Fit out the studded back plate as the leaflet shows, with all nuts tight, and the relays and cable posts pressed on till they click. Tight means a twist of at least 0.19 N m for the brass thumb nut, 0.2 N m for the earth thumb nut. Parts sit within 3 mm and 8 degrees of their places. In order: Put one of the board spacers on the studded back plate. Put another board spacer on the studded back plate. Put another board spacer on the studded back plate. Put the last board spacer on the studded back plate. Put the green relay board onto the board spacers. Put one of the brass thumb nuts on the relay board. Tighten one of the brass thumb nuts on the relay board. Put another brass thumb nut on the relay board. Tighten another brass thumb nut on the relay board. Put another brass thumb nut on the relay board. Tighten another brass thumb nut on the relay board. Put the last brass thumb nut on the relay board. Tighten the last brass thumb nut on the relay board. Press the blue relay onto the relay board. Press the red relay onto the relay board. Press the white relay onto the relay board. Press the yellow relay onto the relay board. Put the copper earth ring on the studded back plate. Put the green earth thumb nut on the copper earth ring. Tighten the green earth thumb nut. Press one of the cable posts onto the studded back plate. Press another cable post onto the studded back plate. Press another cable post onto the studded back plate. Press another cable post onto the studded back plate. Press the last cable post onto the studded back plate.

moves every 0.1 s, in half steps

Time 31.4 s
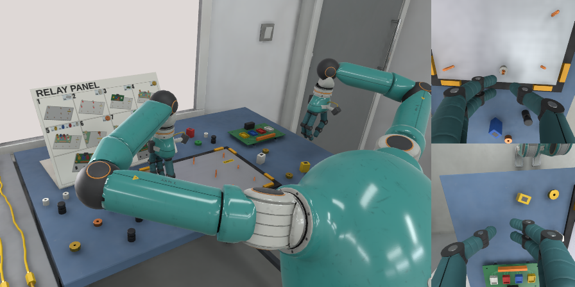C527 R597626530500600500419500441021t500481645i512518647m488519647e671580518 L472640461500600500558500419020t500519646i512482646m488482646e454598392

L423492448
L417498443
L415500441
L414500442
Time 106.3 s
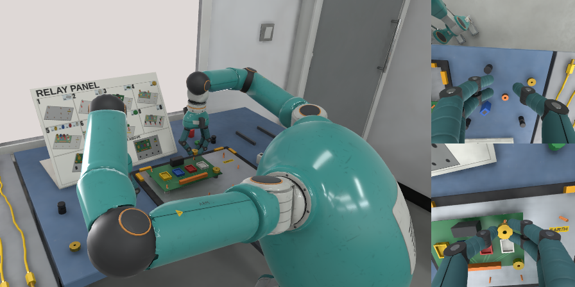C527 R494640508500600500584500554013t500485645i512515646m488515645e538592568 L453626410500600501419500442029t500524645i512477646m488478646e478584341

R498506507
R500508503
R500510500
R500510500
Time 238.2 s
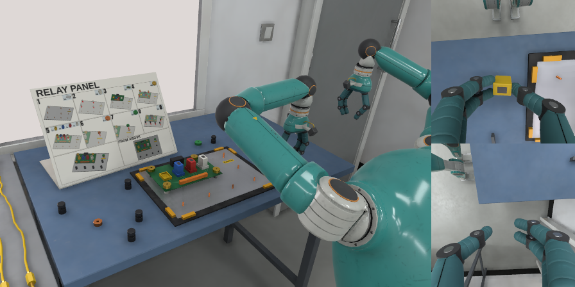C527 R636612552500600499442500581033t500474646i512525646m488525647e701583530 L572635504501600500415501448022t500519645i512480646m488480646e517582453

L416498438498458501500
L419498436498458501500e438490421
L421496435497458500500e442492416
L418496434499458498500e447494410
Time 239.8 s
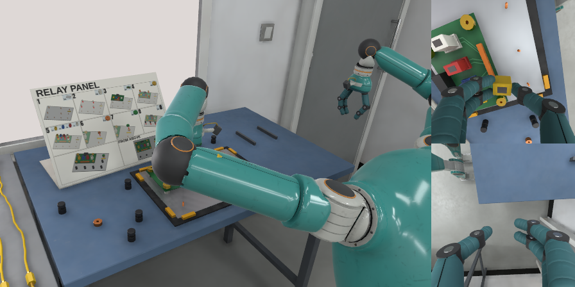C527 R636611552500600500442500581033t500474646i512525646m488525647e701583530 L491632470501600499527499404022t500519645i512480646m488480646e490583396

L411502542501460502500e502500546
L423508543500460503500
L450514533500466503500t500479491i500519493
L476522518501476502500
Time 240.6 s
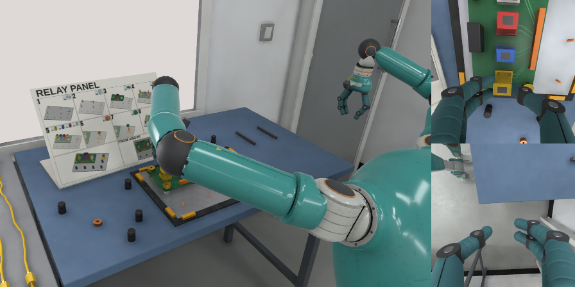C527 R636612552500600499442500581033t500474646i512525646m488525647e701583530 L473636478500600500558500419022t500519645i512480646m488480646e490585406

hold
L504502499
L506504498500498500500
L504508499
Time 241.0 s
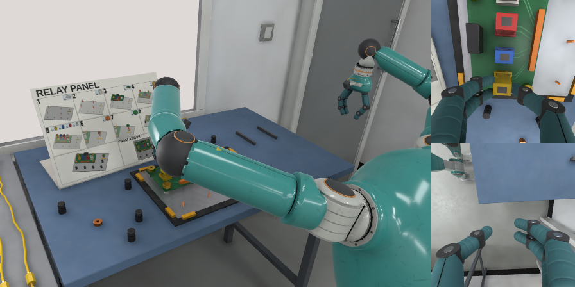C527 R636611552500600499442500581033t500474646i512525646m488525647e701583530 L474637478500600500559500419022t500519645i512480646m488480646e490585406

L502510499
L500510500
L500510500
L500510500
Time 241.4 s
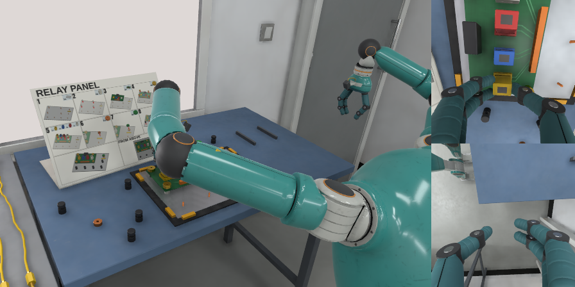C527 R636611552500600499442500581033t500474646i512525646m488525647e701583530 L474639478500600500559500419022t500519645i512480646m488480646e490586405

L500508500
L500508500
L500510500
hold
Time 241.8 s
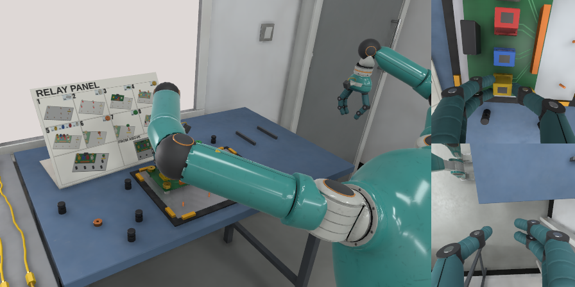C527 R636611552500600500442500581033t500474646i512525646m488525647e701583530 L474640478500600500559500419022t500519645i512480646m488480646e490587405

hold
L500502500
R500500500 L500500500
L500496500
hold
L500494500
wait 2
L500500500
hold
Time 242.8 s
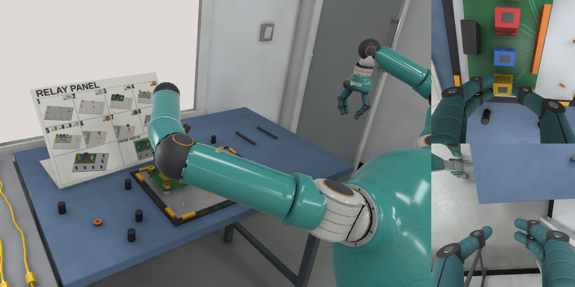C527 R636611552500600499442500581033t500474646i512525646m488525647e701583530 L474640478500600500559500419022t500519645i512480646m488480646e490587405

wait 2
Lt500487495i500512496m500511496
L502496499t500498499i500502499m500502499
Lt500501500i500499500m500499500
Lt500502500i500498500m500498500
Lt500503500i500497500m500497500
L500498500t500503500
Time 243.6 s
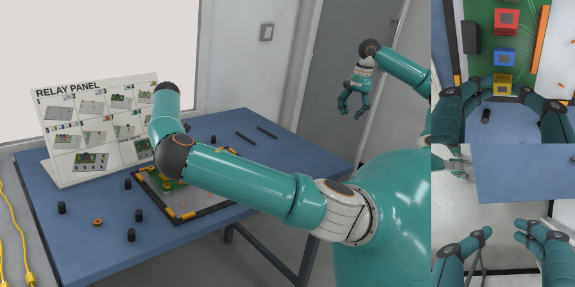C527 R636611552500600499442500581033t500474646i512525646m488525647e701583530 L474640478500600500559500419028t500522645i512477646m488477646e490587405

Li500498500m500498500
Lt500502500i500499500m500499500
Lt500502500
hold
L500494500t500499500
L500478500t500492498i500505499m500505499
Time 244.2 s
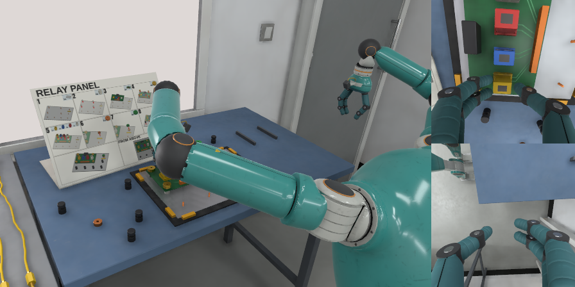C527 R636611552500600499442500581033t500474646i512525646m488525647e701583530 L474639478500600500559500419033t500525645i512476646m488476646e490587405

L494466492t500498500i500501500m500501500
L480470473t500491497i500507498m500507498
L461480449t500500501i500500501m500500501
L447492430t500493498i500505499m500505499
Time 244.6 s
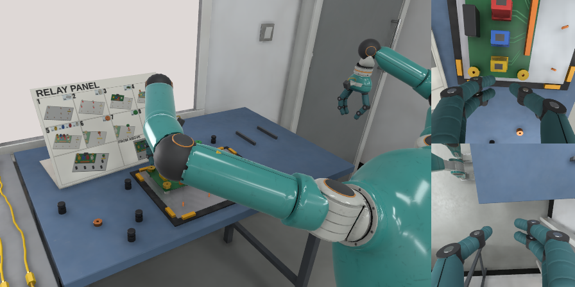C527 R636612552500600499442500581033t500474646i512525646m488525647e701583530 L468633470500600500559500419022t500519644i512480646m488480646e490585401

L440500420t500504502i500498501m500498501
L437506417t500504501
L437508417e503496445
L437506417
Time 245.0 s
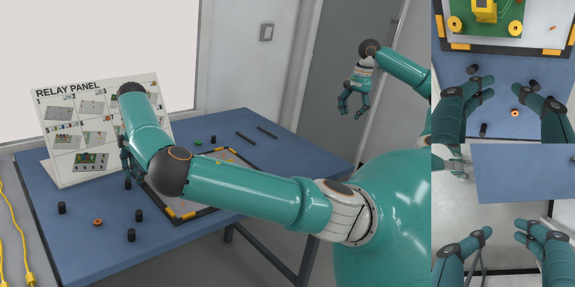C527 R636611552500600499442500581033t500474646i512525646m488525647e701583530 L456634454500600500559500419026t500521645i512479646m488479646e489585388

L437504417
L437508417
L440510420
L443512425
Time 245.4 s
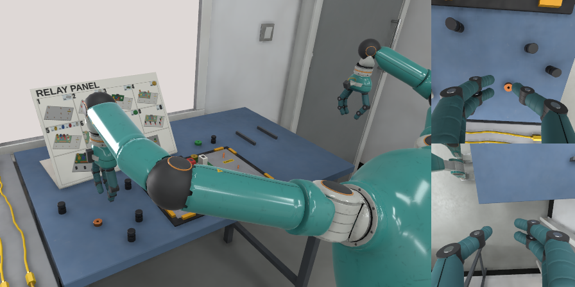C527 R636611552500600499442500581033t500474646i512525646m488525647e701583530 L440636434501600500559500419027t500522645i512479646m488479646e490586380

L452516436
L469522458
L486522481
L495512494
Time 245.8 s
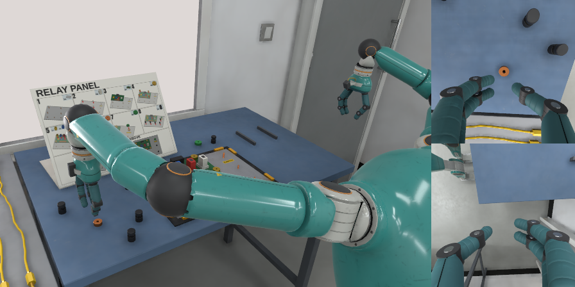C527 R636611552500600499442500581033t500474646i512525646m488525647e701583530 L435640426501600500559499419027t500522645i512479646m488479646e490587377

hold
hold
hold
L505514504
L511528504
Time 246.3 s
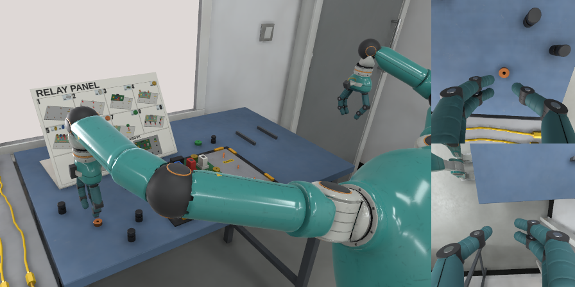C527 R636611552500600499442500581033t500474646i512525646m488525647e701583530 L435642427500600500559500419027t500522645i512478646m488479646e490588377

L514542502
L512546503
L507540500
L503530500
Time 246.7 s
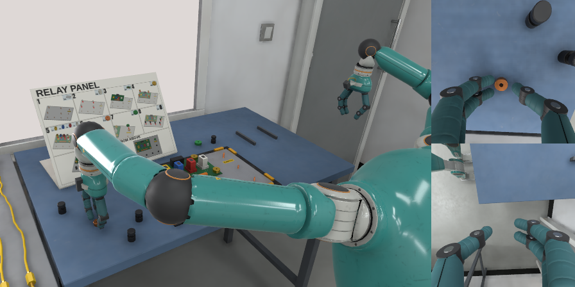C527 R636611552500600499442500581033t500474646i512525646m488525647e701583530 L437651427500600499559499419027t500522645i512478646m488479646e491589375

L500516500503500500500
hold
L500502500500500500500
Lt500497500i500503500m500503500
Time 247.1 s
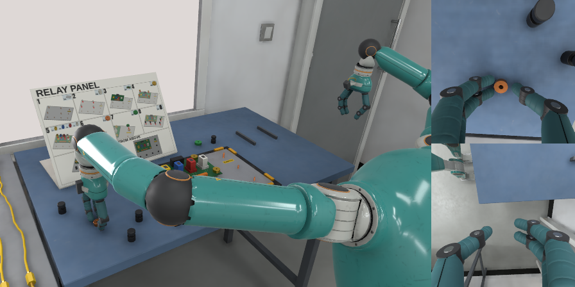C527 R636611552500600500442500581033t500474646i512525646m488525647e701583530 L437652427500600500559500419027t500522645i512478646m488479646e491589374

Lt500496500i500504500m500504500
hold
Lt500496500i500504500m500504500
Lt500496500i500504500m500504500
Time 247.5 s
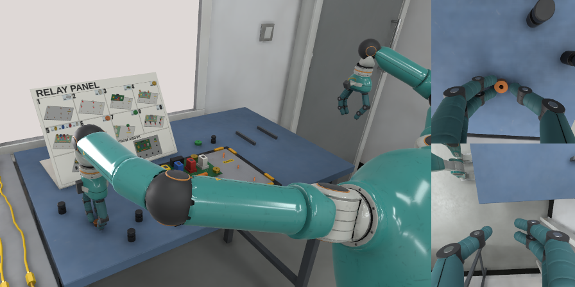C527 R636611552500600499442500581033t500474646i512525646m488525647e701583530 L437652427500600500559500419018t500518645i512483646m488483646e491589374

Li500504500m500504500
Lt500496500i500504500m500504500
Lt500501500i500499500m500504500
Lt500499500i500501500m500501500
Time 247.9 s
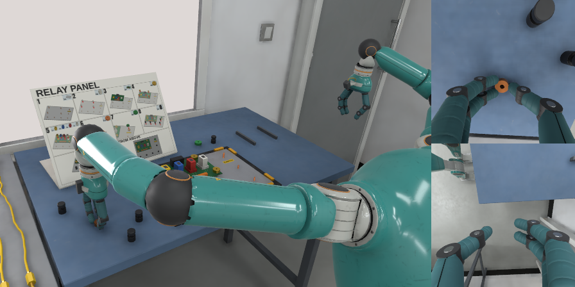C527 R636611552500600499442500581033t500474646i512525646m488525647e701583530 L437652427500600500559500419015t500517645i512485647m488486647e491589374

L498504501t500495498i500504498m500503498
Lt500490496i500508497m500505497
Lt500489496m500506497
hold
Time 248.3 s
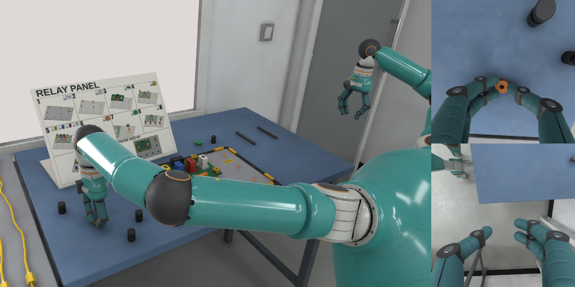C527 R636611552500600499442500581033t500474646i512525646m488525647e701583530 L437652427500600500559500419011t500515644i512486646m488487645e491590374

hold
Lt500492497i500507498
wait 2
L501484502
L505464504
L527452512500502500500
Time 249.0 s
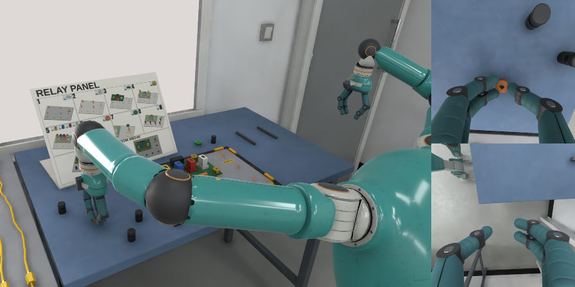C527 R636611552500600499442500581033t500474646i512525646m488525647e701583530 L438648427500600500559500419011t500515644i512486646m488487645e491589374

L554450525
L575464539500504500500
L586482548500506500500e507482492
L590494553499508498500e503488500
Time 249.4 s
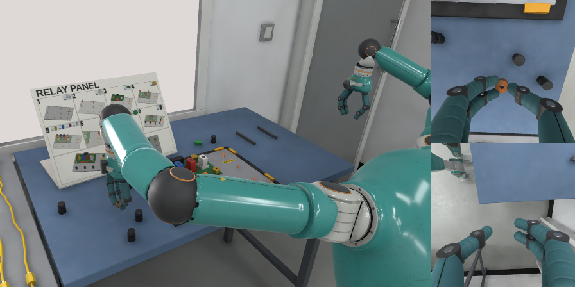C527 R636611552500600499442500581033t500474646i512525646m488525647e701583530 L453641435500600500556500417011t500515644i512486646m488487645e492585371

L591496554500508497500
L591500557500506497500
L587500559500506500500
L587498559500508500500
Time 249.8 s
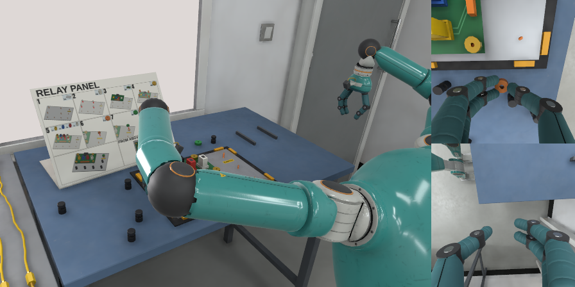C527 R636611552500600499442500581033t500474646i512525646m488525647e701582530 L473640448500600500552500415011t500515644i512486646m488487645e491585375

L589498561502508499500
L585498563502506499500e493494553
L585498563499506498500
L585498563499506498500
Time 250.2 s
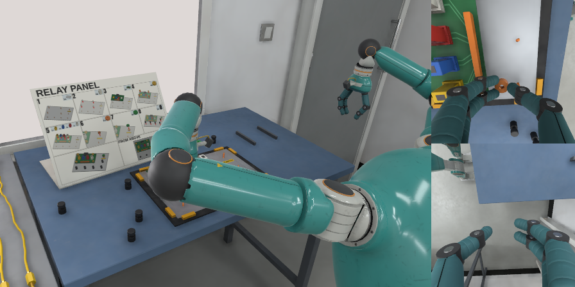C527 R636611552500600500442500581033t500474646i512525646m488525647e701582530 L492640461500600500547500412011t500515644i512486646m488487645e490584387

L584500565500508500500
L582498566502508499500
L584498565502506499500e509492581
L585498566500506500500
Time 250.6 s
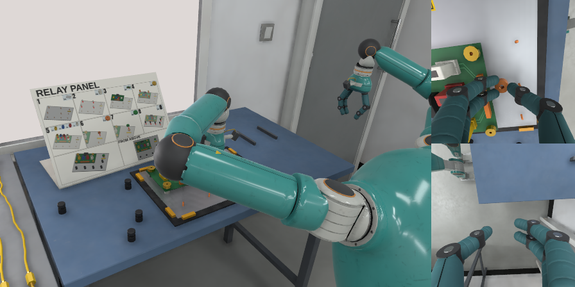C527 R636611552500600500442500581033t500474646i512525646m488525647e701583530 L511640476500600500543500409011t500515644i512486646m488487645e490584404

L583498567500508500500
L582500566502508499500
L582498566502506499500
L583498567500506500500i500508497m500505499e539492588
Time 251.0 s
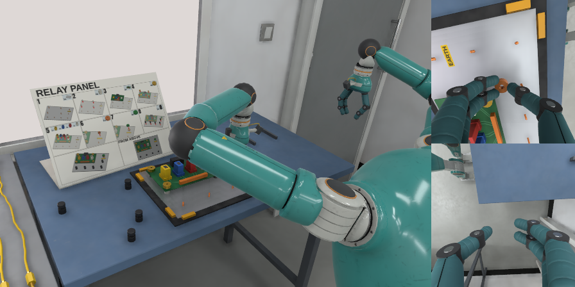C527 R636611552500600500442500581033t500474646i512525646m488525647e701583530 L530639490500600500538500407011t500515644i512486646m488487645e496584424

L582498566500506500500
L584498565502508499500
L583498563502508499500
L580498560500506500500
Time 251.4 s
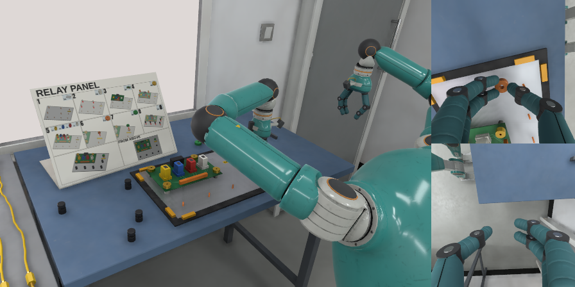C527 R636611552500600500442500581033t500474646i512525646m488525647e701583530 L546639503500600500533500406011t500515644i512486646m488487646e507584443

L574500555500506500500
L557500542503506500500e547496545
L537498529503504500500e533492528
L518500514
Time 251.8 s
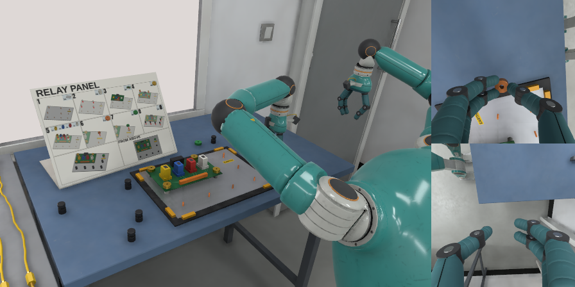C527 R636612552500600500442500581033t500474646i512525646m488525647e701583530 L561639514500600500529500404011t500515644i512486646m488487646e518583453

L505500504
hold
hold
B502502500
B507507500
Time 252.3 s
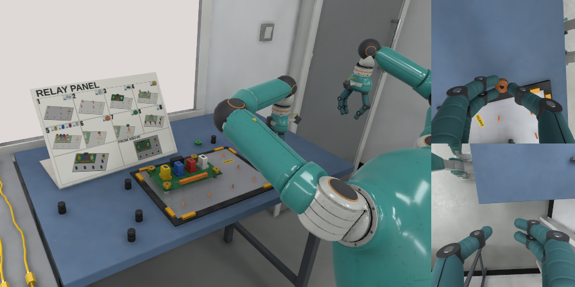C527 R636611552500600500442500581033t500474646i512525646m488525647e701583530 L562639515500600500529500404011t500515644i512486646m488487646e518583454

B514514500
B521520500
B527526500
B532530500
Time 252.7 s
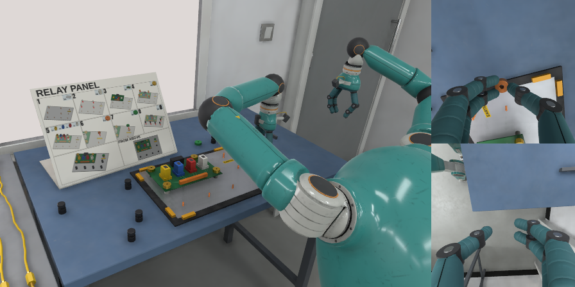C527 R624611554500600500442500581033t500474646i512525646m488525647e689583532 L550639517500600500529500404011t500515644i512486646m488487646e506583456

B534532500
B533533500
B532531500
B529528500
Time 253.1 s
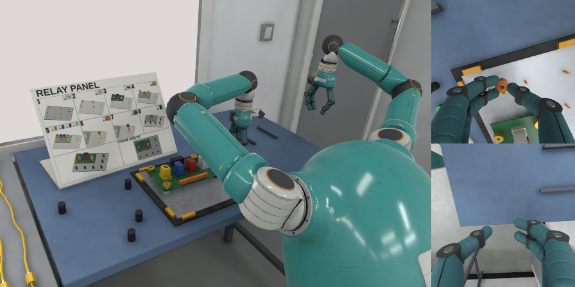C527 R605612557500600499442500581033t500474646i512525646m488525647e669583536 L532639520500600500529500404011t500515644i512486646m488487646e486583460

B524523500
B518518500
B511511500
hold
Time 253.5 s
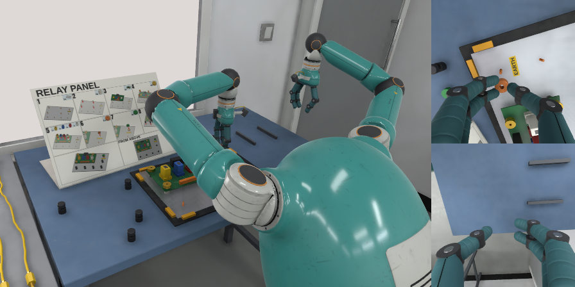C527 R591611560500600499442501581033t500474646i512525646m488525647e657583538 L517639522500600500529500404011t500515644i512486646m488487646e474583461

hold
B500500500
L503502500
L501504502
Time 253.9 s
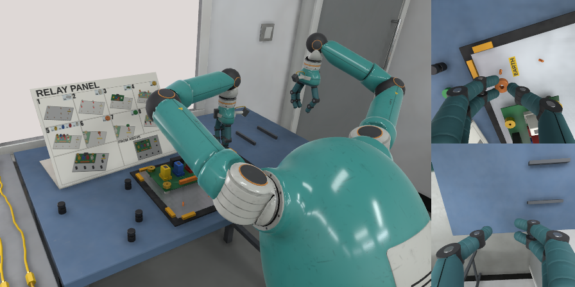C527 R592611560500600500442500581033t500474646i512525646m488525647e657583537 L518639522500600500529500404011t500515644i512486646m488487646e474583462

L505506504
L509504506
L509506506
L508506504
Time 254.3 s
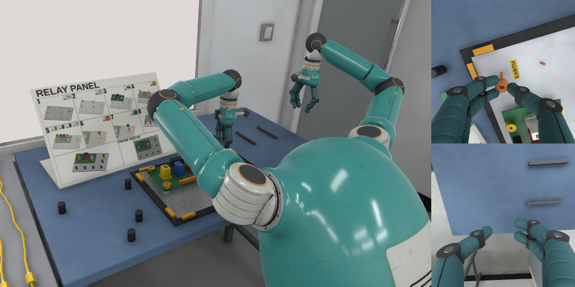C527 R591611560500600499442500581033t500474646i512525646m488525647e657583538 L520640523500600500529500404011t500515644i512486646m488487646e475584463

L507508502
L507508502
L504508502
L502510503
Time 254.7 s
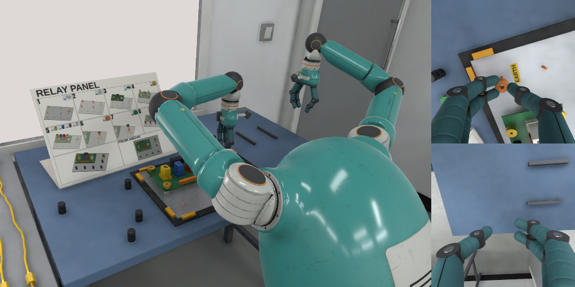C527 R591611560500600499442500581033t500474646i512525646m488525647e657583538 L521642524500600500529500404011t500515644i512486646m488487646e476585464

L501510502
L502510499
L502510499
L500510500
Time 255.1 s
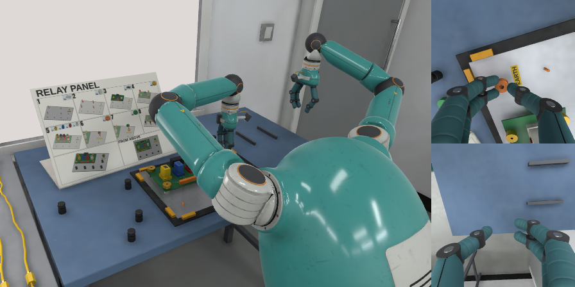C527 R591611560500600499442500581033t500474646i512525646m488525647e657583538 L521644524500600500529500404011t500515644i512486646m488487646e476586464

L498510501
L500510500
L500512500
L498514501
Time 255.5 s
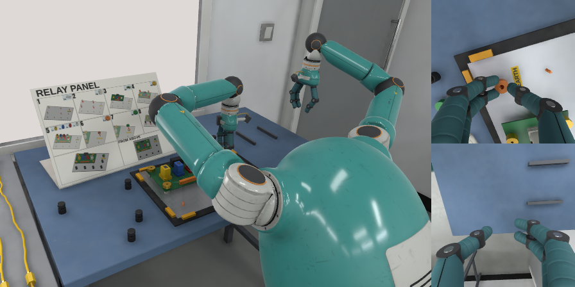C527 R591611559500600500442500581033t500474646i512525646m488525647e657583538 L521646524500600501529501404011t500515644i512486646m488487646e476587464

L500498500
L500492500
hold
hold
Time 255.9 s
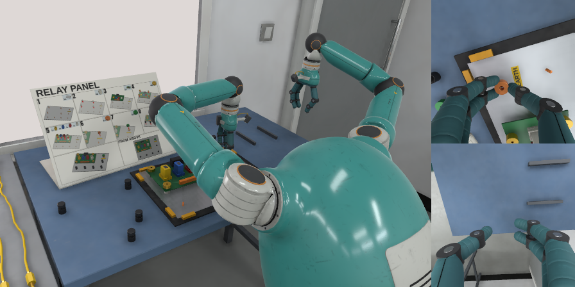C527 R591611560500600499442500581033t500474646i512525646m488525647e657583538 L521646524500600500529500404011t500515644i512486646m488487646e476587464

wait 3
L497502500
L494506499
L497508500
L500510500
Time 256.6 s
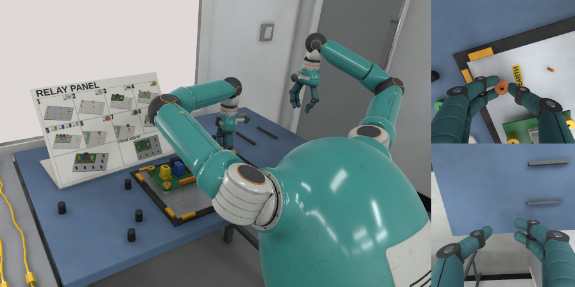C527 R591611560500600499442500581033t500474646i512525646m488525647e657583538 L520647524500600500529500404011t500515644i512486646m488487646e475588464

L500510500m500506497
L500510500
L500508500
L500508500
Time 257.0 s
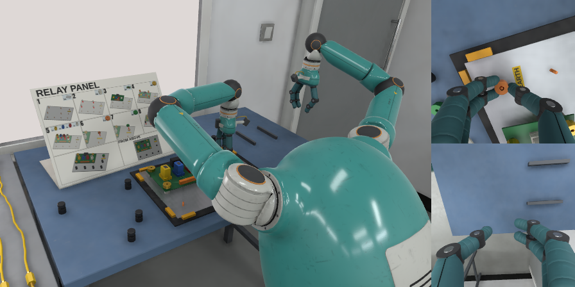C527 R591611560500600499442500581033t500474646i512525646m488525647e657583538 L520649524500600500529500404011t500515644i512486646m488487646e475589464

L500510500
L500508500
L500504500
hold
hold
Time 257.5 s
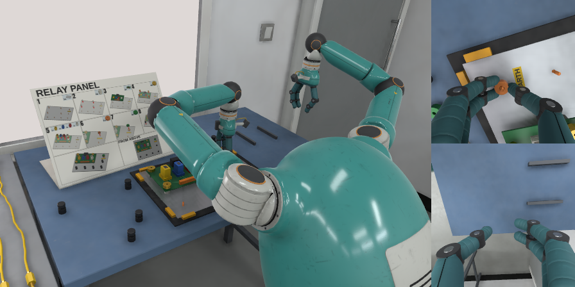C527 R591611560500600500442500581033t500474646i512525646m488525647e657583538 L520650524500600500529500404011t500515644i512486646m488487646e475590464

R487504500500492500500 Lt500495499i500505499m500504499
R473506498500482500500 Lt500499500i500501500m500501500
R455510497500474500500 Lt500501500i500499500m500499500
R442514496500466500500 L500500500
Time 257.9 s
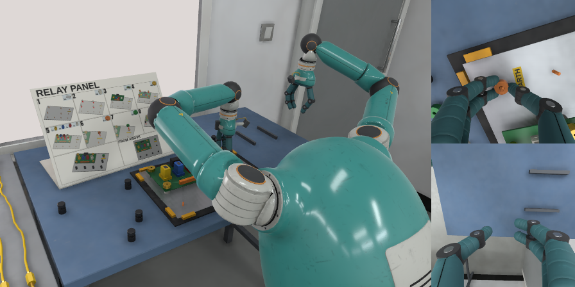C527 R586613559500600499432501574033t500474646i512525646m488525647e652584540 L520650524500600500529500404012t500515645i512485646m488486646e475590464

R431518495500462500500 L500486500t500501500i500499500m500499500
R422520493500462500500e441500522 L496468501t500503500i500498500m500498500
R420520493501462502500e434496519 L474462505t500503500i500497500m500497500
R421518492501462502500e436494515 L449466506t500503500
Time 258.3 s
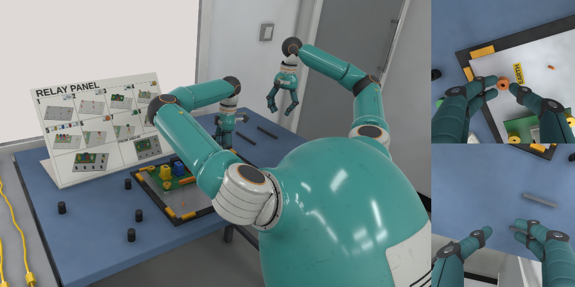C527 R569617558500600499414500551033t500474646i512525646m488525647e639584546 L518645525500600500529500404017t500518645i512483646m488484646e475587463

R420520493500462500500e436490511 L422476506i500497500m500497500
R420520493501464502500 L403484501t500502500m500497500
R421520495501464502500 L396492488i500498500
R420520493501462502500 L399492479e457496453
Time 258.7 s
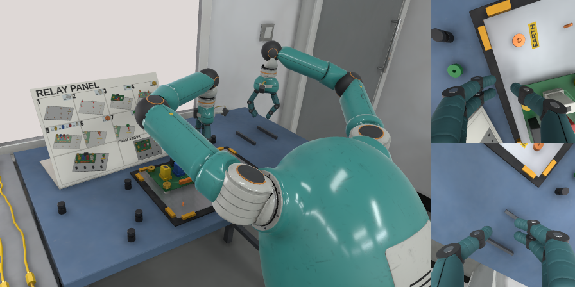C527 R552621556500600499403500525033t500474646i512525646m488525647e623584548 L498641524500600500529500404023t500520645i512481646m488481646e467587456

R420520493501462502500 L402494463t500501501m500499501e453494441
R422520493500462500500 L408494451e453496438
R420520493500462500500 L414496439
R420518493501464502500 L423494431
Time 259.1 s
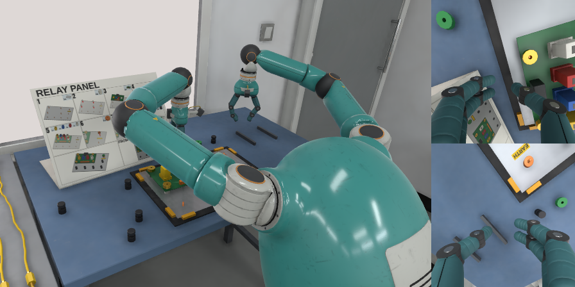C527 R534626555500600499400500495033t500474646i512525646m488525647e606587548 L478639514500600501529501404025t500522646i512480646m488480647e456586442

R421522492501464502500 L428496421
R421520495501462502500 L433494418
R421520495501462502500 L437494417e471490409
R420520493501462502500 L441494415
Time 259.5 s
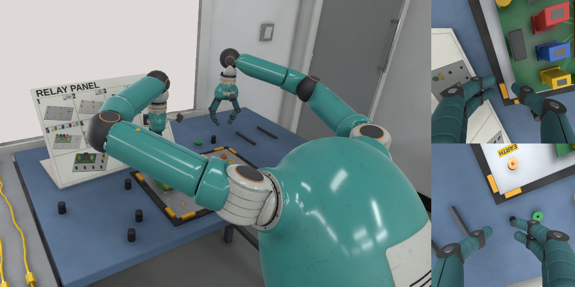C527 R516631553500600499406500467033t500474646i512525646m488525647e589589544 L462638496500600501529501404025t500522646i512480646m488480647e448585423

R421520492501462502500 L442494413
R422522493501462502500 L441498412
R431522495501462502500 L443500418
R444524495503464500500 L449504426
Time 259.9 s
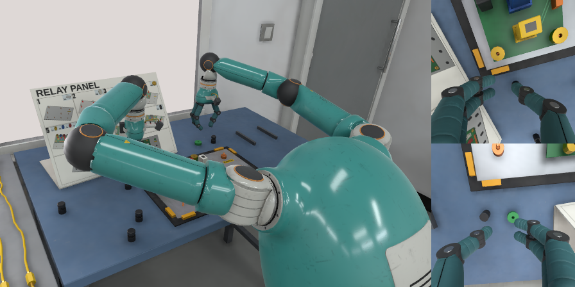C527 R500636552500600498419499441033t500474646i512525646m488525647e571591535 L449638478500600501529501404025t500522646i512480646m488480647e445585403

R466524498503472500500 L464512449
R483522500501480502500 L481520474
R494514502501488502500 L493516490
hold
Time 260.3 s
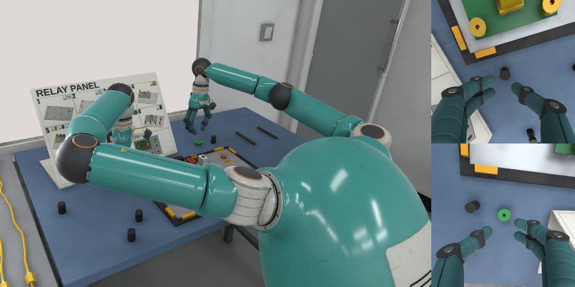C527 R495640551500600499430500429033t500474646i512525646m488525647e566593531 L444641470500600500529500404025t500522646i512480646m488480647e445586395

hold
hold
R505514496
R508530491
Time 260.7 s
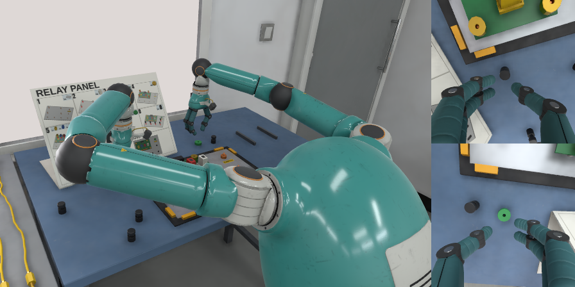C527 R495641551500600500430500429033t500474646i512525646m488525647e567594532 L444641470500600500529500404025t500522646i512480646m488480647e445586395

R510542490e517518520
R507544490e516518515
R504540495e510518510
R502530499
